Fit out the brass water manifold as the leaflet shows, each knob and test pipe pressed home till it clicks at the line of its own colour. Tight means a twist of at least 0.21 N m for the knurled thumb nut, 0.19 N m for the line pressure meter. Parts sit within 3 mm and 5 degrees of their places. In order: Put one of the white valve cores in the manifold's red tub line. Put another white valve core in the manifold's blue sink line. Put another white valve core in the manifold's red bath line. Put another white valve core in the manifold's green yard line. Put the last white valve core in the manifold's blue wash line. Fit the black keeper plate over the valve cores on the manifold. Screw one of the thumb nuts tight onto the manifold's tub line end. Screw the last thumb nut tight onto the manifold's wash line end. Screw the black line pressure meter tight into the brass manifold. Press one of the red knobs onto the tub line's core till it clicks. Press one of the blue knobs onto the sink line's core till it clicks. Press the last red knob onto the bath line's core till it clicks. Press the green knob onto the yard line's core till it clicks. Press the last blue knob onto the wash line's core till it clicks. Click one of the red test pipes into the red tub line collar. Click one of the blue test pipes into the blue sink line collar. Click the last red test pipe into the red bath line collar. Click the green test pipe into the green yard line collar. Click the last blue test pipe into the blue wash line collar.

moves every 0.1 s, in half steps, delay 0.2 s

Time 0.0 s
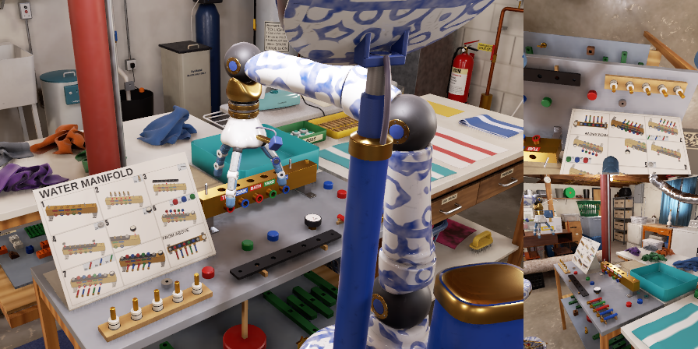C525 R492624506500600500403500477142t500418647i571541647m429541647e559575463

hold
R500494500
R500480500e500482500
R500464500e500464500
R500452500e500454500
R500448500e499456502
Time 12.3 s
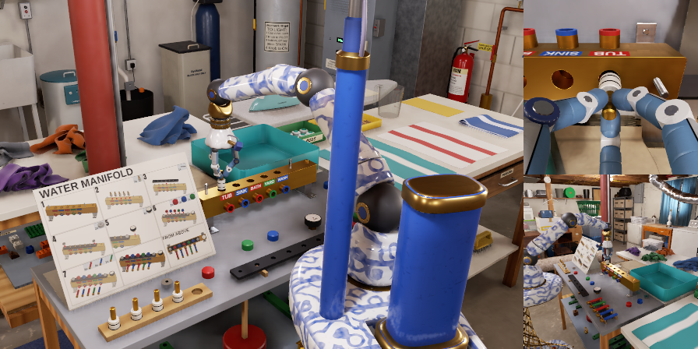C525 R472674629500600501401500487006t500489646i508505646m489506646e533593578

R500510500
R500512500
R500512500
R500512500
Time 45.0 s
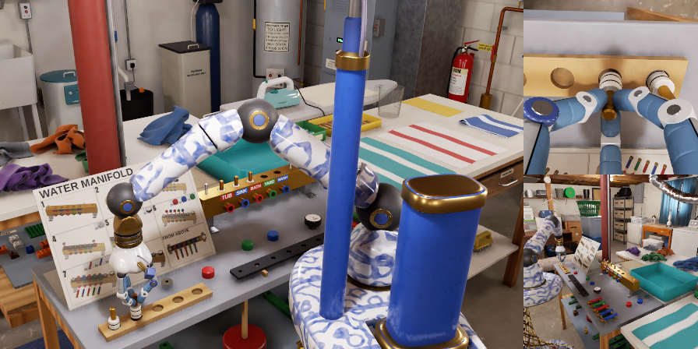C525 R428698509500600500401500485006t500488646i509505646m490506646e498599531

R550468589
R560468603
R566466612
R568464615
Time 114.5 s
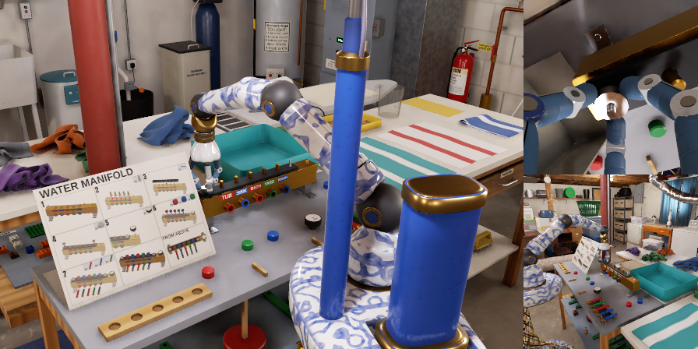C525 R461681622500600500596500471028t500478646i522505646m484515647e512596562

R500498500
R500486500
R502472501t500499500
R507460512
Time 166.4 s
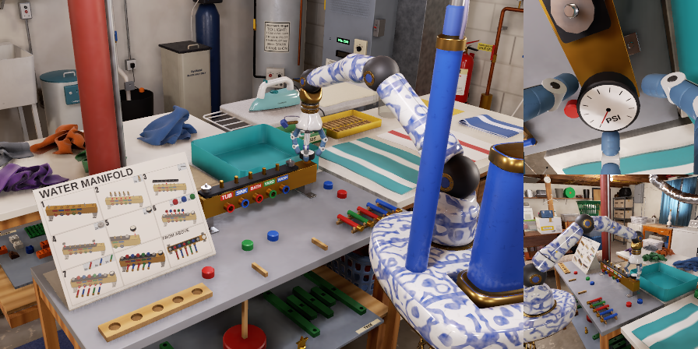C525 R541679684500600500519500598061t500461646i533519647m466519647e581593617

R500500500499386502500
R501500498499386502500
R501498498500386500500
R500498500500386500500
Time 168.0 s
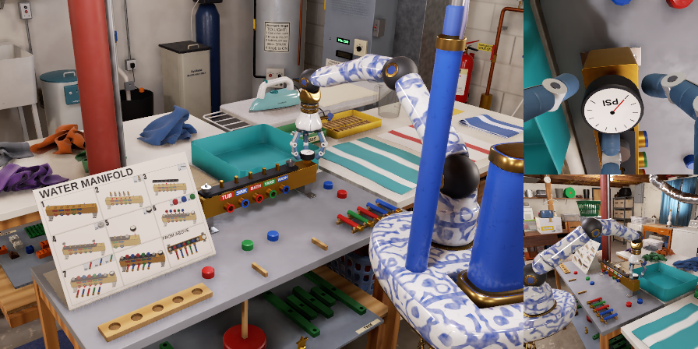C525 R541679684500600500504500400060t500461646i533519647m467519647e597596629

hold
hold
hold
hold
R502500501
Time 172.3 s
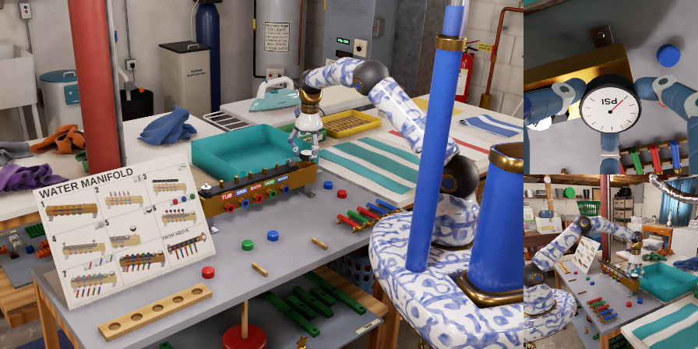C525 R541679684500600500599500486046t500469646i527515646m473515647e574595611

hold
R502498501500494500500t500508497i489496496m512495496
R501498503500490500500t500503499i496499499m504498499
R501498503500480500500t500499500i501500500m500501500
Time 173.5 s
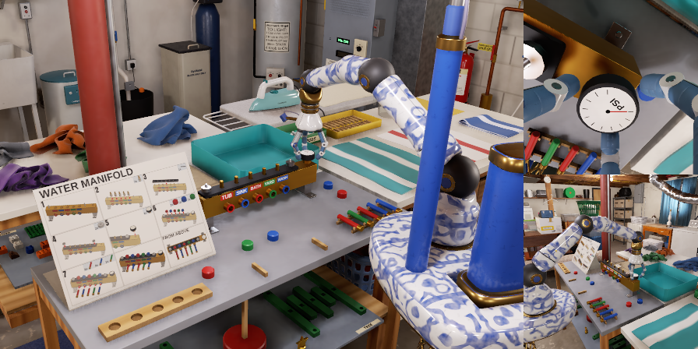C525 R541679684500600500573500568060t500461646i532518646m467519647e578594614

R501500498500384500500
R500500500500386500500
R500500500500386500500
R500498500500384500500
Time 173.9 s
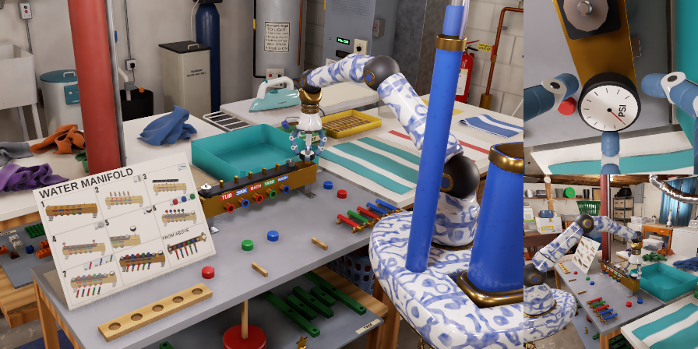C525 R541679684500600500507500600061t500461646i533519646m466519646e581593616

R500498500499384502500
R500500500499386502500
R500500500500384500500
R500500500500384500500
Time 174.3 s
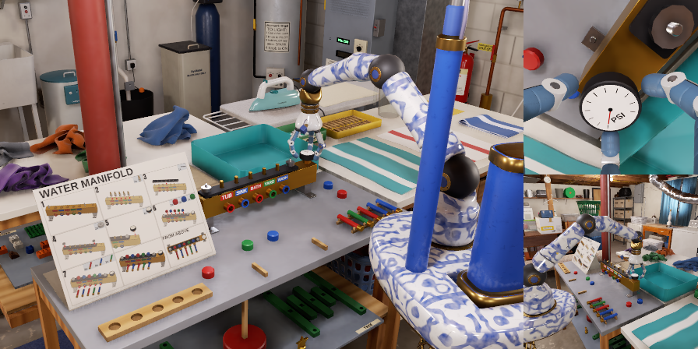C525 R541679684500600500424500565061t500461646i533519646m466519646e586593619

R500498500500386500500
R500500500500386500500
R500500500502384501500
R500500500502384501500
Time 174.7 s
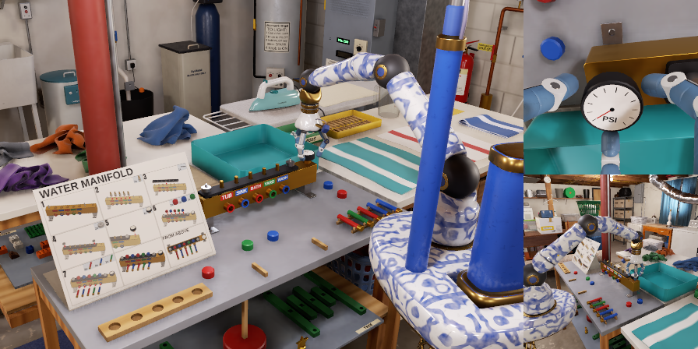C525 R541679684500600500401500486061t500461646i533519646m466519646e590593623

R501498498500384500500
R501500498500386500500
R500500500500386500500
R500500500500384500500
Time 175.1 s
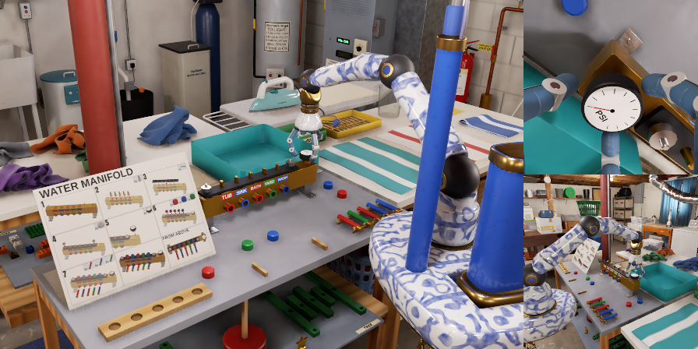C525 R541679684500600500445500417061t500461646i533519646m466519646e594594625

R500500500500392500500
R500500500499432502500
R500498500499474502500
hold
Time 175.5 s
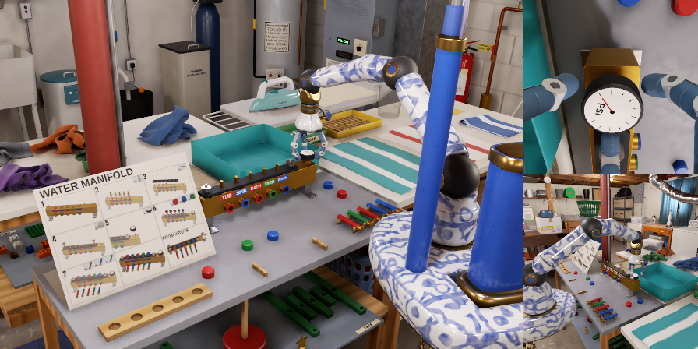C525 R541679684500600500520500402061t500461646i533519646m466519646e597596629

hold
R501500498500504500500t500502500i498499500m502499500
R501500498500506500500t500505500i496498500m504498500
R501500498500508500500
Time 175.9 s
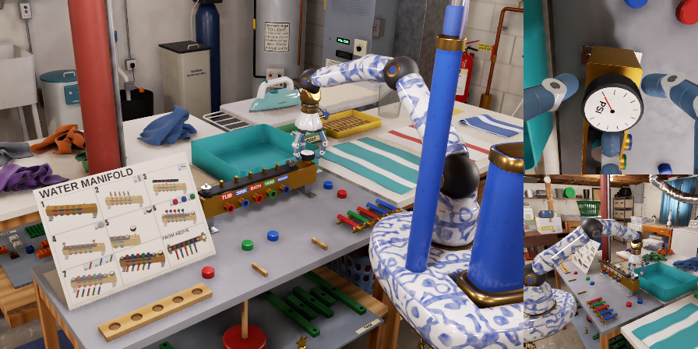C525 R541679684499600500525500403061t500461646i533519646m466519646e598596629

R501500498500508500500t500505500i496498500m504498500
R501500498501508498500t500505500i496498500m504498500
R500500500501510498500t500505500i496498500
R500500500500518500500t500501500i499500500m500500501
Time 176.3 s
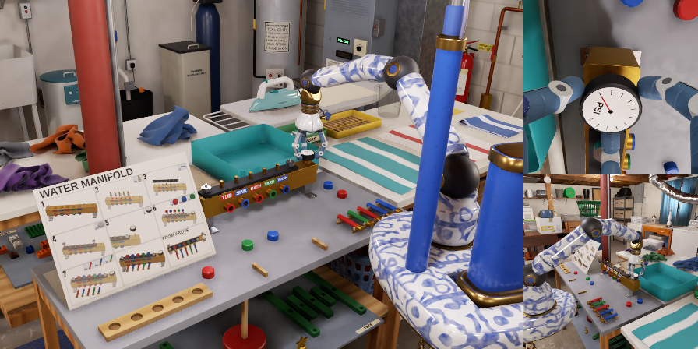C525 R541679684499600500520500402052t500466646i529517646m470517646e598596629

R501500498500530500500t500504499i494497498m505497499
R501500498500562500500t500508497i489494496m511493496
R500500500500594500500t500511496i486492494m514491494
R500500500500612500500i486493495m513492495
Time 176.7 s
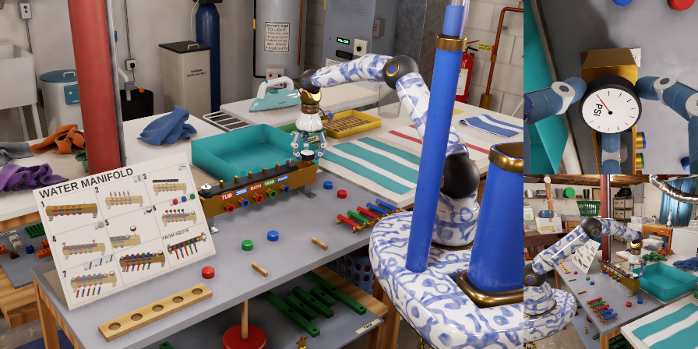C525 R541679684500600500501500400048t500468647i527515646m472517647e597595628

R500498500500616500500
R500498500500614500500i486494495
R500498500500614500500
R500498500500614500500
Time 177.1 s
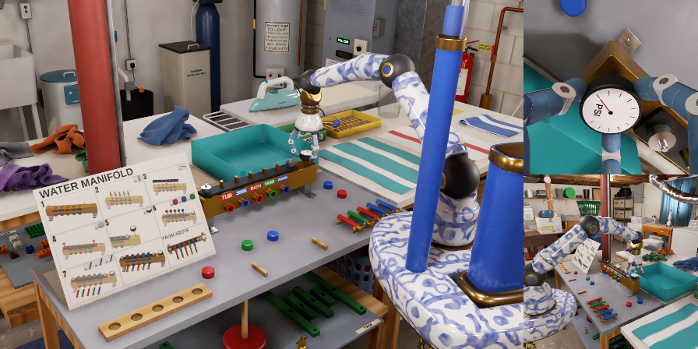C525 R541679684500600500429500430046t500469646i527515646m473516646e594594625

R500498500500616500500
R502498501501616498500
R502498501501616498500
R502498501500614500500
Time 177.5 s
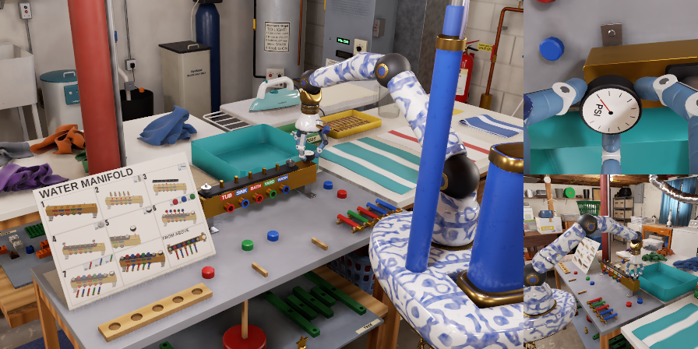C525 R541679683500600500400500495046t500469646i527515646m473516646e590593622

R502498501500616500500
R502498501500614500500
R502498501500614500500i485495495m512491495
R503498502500614500500
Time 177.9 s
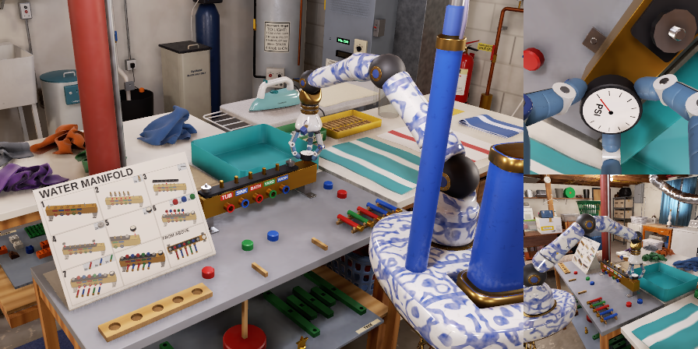C525 R541679683500600500430500571046t500469646i527515646m473516646e586592619

R503498502501616498500e473504483
R503498502501616498500
R502498501500616500500
R504498500500614500500
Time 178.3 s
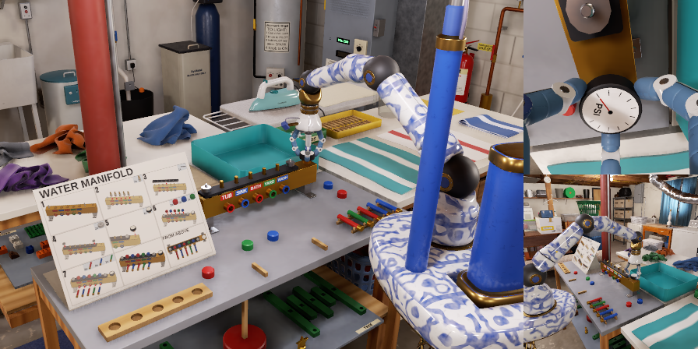C525 R541679683500600500517500599046t500469646i527515646m473516646e581593616

R504498500501614498500
R503498499501614498500
R503498499500614500500
R503498499500616500500
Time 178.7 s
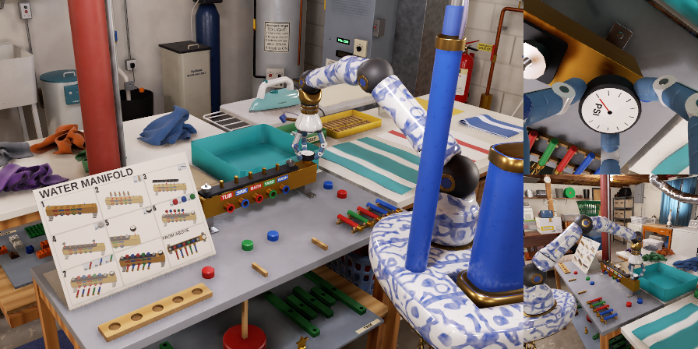C525 R541679684500600500578500562046t500469646i527515646m472515646e577594614

R503498499500608500500
R503498499500570500500
hold
hold
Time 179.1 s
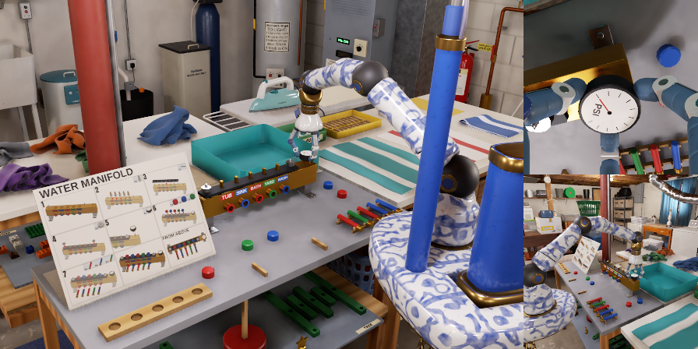C525 R541679684500600500598500478046t500469646i526515646m472515646e573596611

hold
R502498501500496500500t500505498i493497498m507496498
R502498501500492500500t500499500i500499500m501500500
R502498501500482500500i501500500m500501500
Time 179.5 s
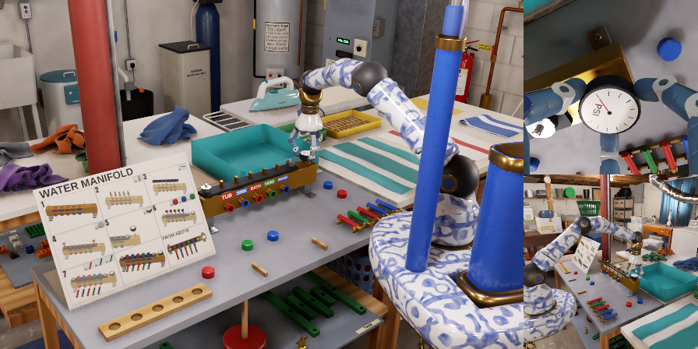C525 R541679684500600500597500474046t500469646i526515646m472515646e573596611

R502498501500466500500t500499500i502501500m499501500
R500500500500434500500t500499500i502501500m499502500
R500500500500402500500t500498500i503502500m499502500
R500500500500386500500t500496500i505503500m497503500
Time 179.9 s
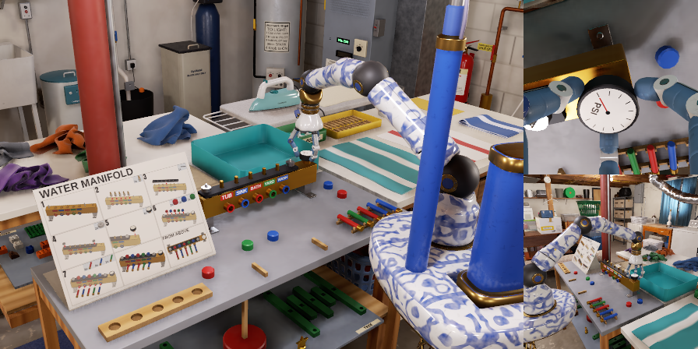C525 R541679684500600500600500493051t500466646i528516646m469516646e573596612

R501500498500384500500t500495500m498502500
R501498498500384500500t500497500
R500498500500384500500t500499500
R500500500500384500500
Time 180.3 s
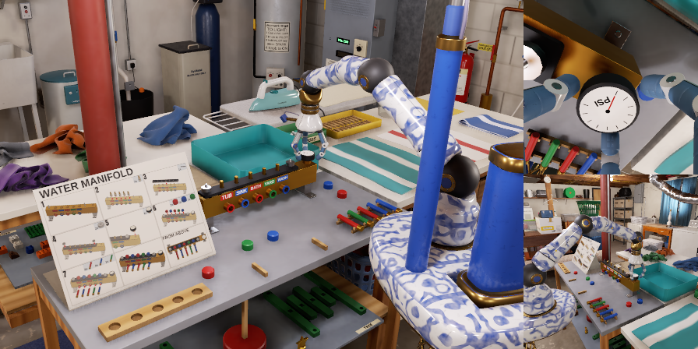C525 R541679684500600500580499560058t500462646i532518646m467518647e577594614

R500500500499384502500
R500500500497384501500
R500498500500386500500
R500500500500386500500
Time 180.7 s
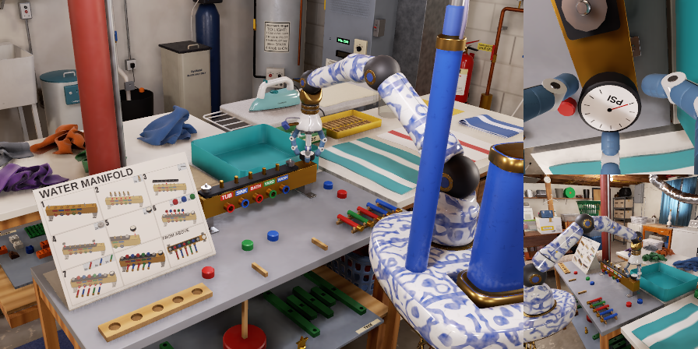C525 R541679684500600501508499600060t500461646i533519646m467519647e582593617

R501498498500384500500
R500500500500384500500e512502510
R500500500500386500500
R498500499500384500500
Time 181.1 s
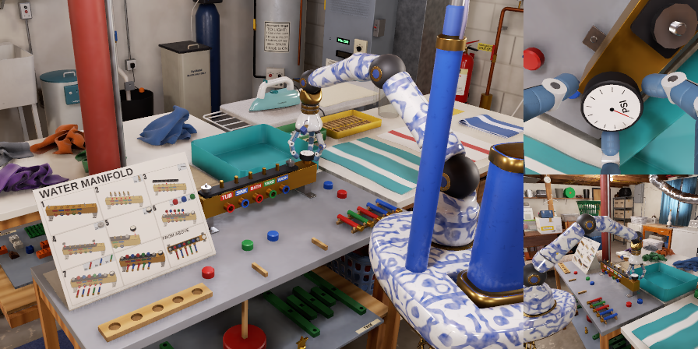C525 R541679684500600501424500565060t500461646i533519646m467519647e586593620

R500498500500384500500
R500500500500386500500
R500500500500384500500
R501500498500384500500
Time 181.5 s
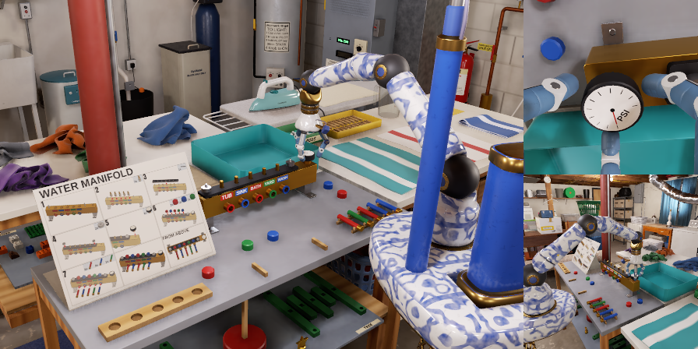C525 R541679684500600501401500486060t500461646i533519646m467519647e589593622

R501500498500386500500
R500500500500386500500
R500500500500386500500
R500498500500384500500
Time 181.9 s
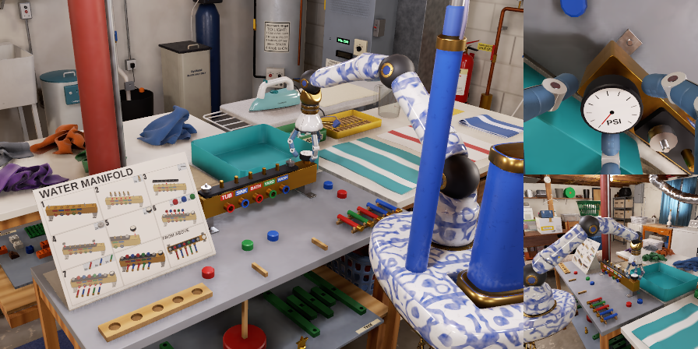C525 R541679684500600500444500417060t500461646i533519646m467519647e594594625

R500498500500392500500
R500500500500430500500
R500500500500474500500
hold
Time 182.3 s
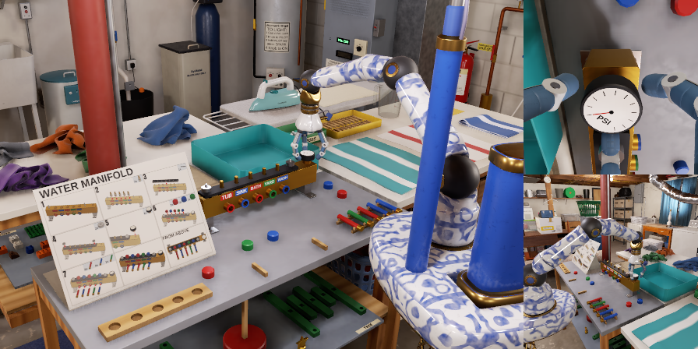C525 R541679684500600500519500402060t500461646i533519646m467519647e597596628

hold
R500500500500504500500t500503500i498499500m502499500
R501500498500506500500t500505500i496498500m504498500
R499498497500508500500t500505500m504498500
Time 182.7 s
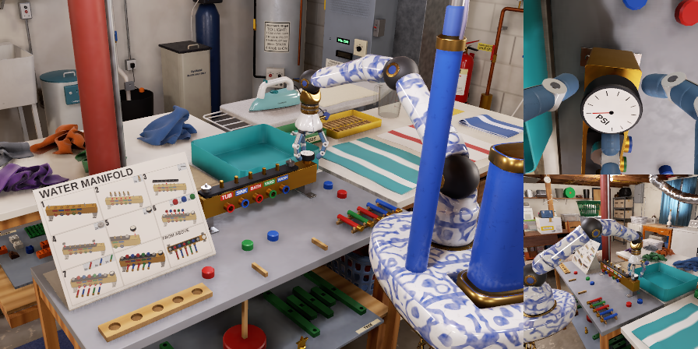C525 R541679684500600500524500403060t500461646i533519646m467519647e598596629

R499498497500508500500t500505500i496498500m504498500
R500500500500508500500t500505500i497498500m504498500
R500500500500510500500t500505500i497498500m504498500
R500500500500516500500t500502499m503498499
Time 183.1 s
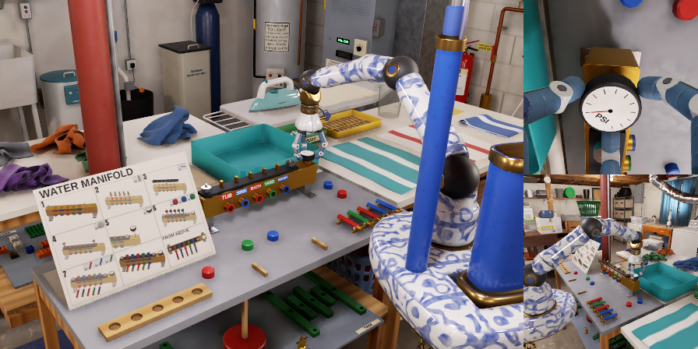C525 R541679684500600500519500402051t500467647i529517646m471517647e597596628

R500500500500530500500t500508497i490494497m510493496
R500500500500562500500t500514495i483491493m517489493
R500500500500594500500t500515495i480490492m519488492
R500500500500610500500
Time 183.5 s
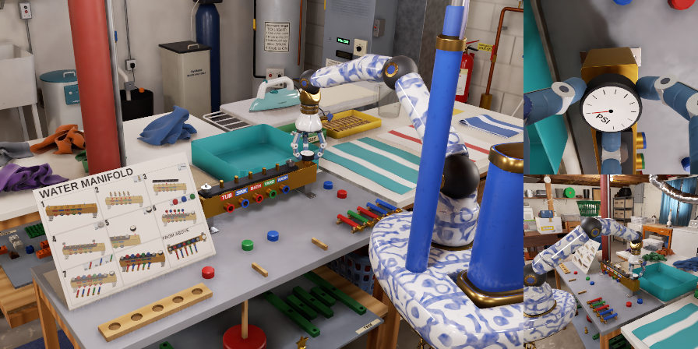C525 R541679684500600500501500400047t500469646i528515646m473516646e597595628

R501500498500614500500
R500500500498612499500
R502500501498614499500m518489492
R502500501500614500500
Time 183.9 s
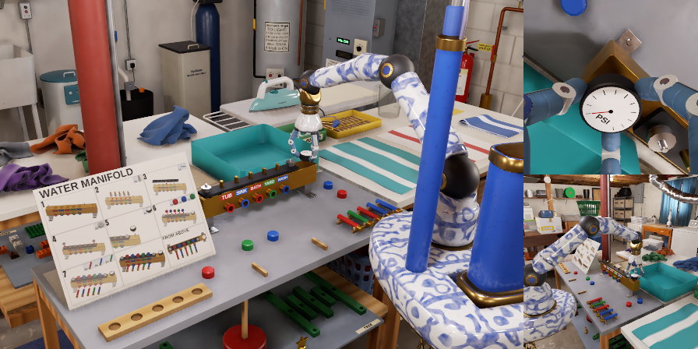C525 R541679684500600500429500429045t500469646i527515646m473515646e594594625

R500500500500612500500
R500500500500612500500
R500500500498612499500
R502500501498614499500
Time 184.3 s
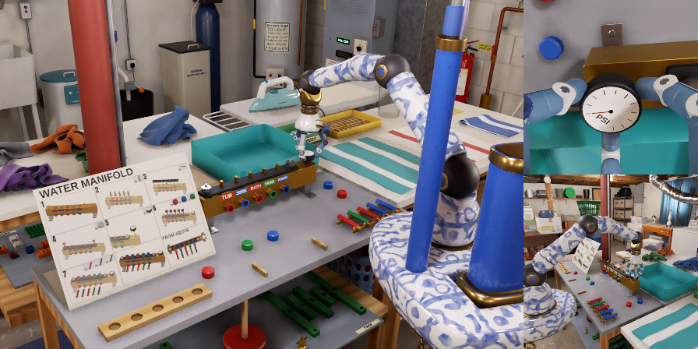C525 R541679684500600500400500503045t500469646i527515646m474515646e590593623

R502500501500614500500
R500500500500614500500
R500500500500612500500
R500500500500612500500
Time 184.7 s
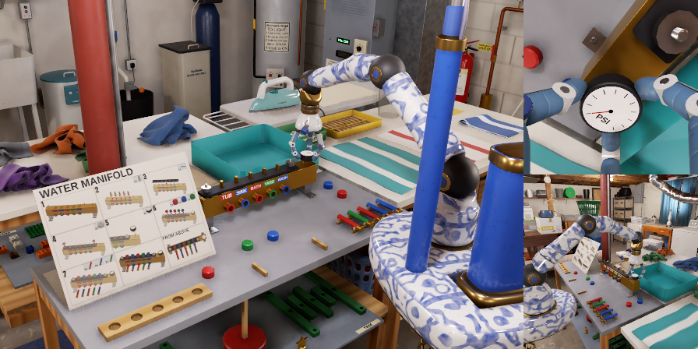C525 R541679684499600500427500569045t500469646i527515646m474515646e586593620

R500500500500610500500
R502500501500588500500
R502498501500562500500
R500498500500550500500
